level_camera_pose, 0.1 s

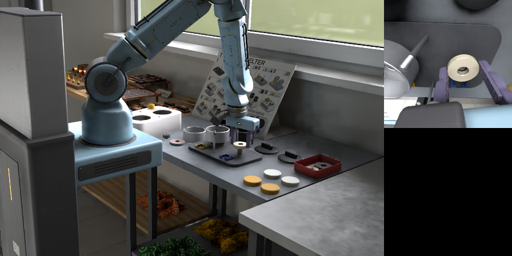R 151 502 1504, 0 100 0, 80 0 -60, 46. Base. Camera 556, 1 29 96, 100 -2 0
R538625626500600500580500440046 B500500500

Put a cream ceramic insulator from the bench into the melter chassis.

R538627626500600500580500440037
